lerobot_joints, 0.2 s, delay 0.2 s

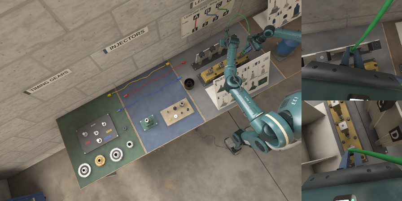R joints 73 29 -85 67 101 -60 -51, 576 -93 141, 8 50 -86, 99 -15 1, 14. L joints 83 3 -95 43 77 -49 21, 700 7 188, 51 -22 -83, -41 -91 -1, 14. Torso joints 495. Base. Camera 126 690 1535, 31 -1 -95, -45 -88 -14
{"right_j1.pos": 73.0, "right_j2.pos": 29.4, "right_j3.pos": -84.8, "right_j4.pos": 67.1, "right_j5.pos": 100.9, "right_j6.pos": -60.5, "right_j7.pos": -51.5, "right_grip.pos": 12, "left_j1.pos": 82.5, "left_j2.pos": 3.3, "left_j3.pos": -94.8, "left_j4.pos": 42.6, "left_j5.pos": 77.1, "left_j6.pos": -48.9, "left_j7.pos": 20.7, "left_grip.pos": 12, "t1.pos": 495.3, "forward.pos": 0.0, "left.pos": 0.0, "turn_left.pos": 0.0}

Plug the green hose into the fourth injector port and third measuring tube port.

{"right_j1.pos": 73.0, "right_j2.pos": 30.4, "right_j3.pos": -84.1, "right_j4.pos": 68.7, "right_j5.pos": 101.2, "right_j6.pos": -60.8, "right_j7.pos": -50.9, "right_grip.pos": 0, "left_j1.pos": 83.3, "left_j2.pos": 4.9, "left_j3.pos": -95.2, "left_j4.pos": 46.2, "left_j5.pos": 76.0, "left_j6.pos": -49.2, "left_j7.pos": 23.2, "left_grip.pos": 0, "t1.pos": 494.9, "forward.pos": 0.0, "left.pos": 0.2, "turn_left.pos": 0.0}
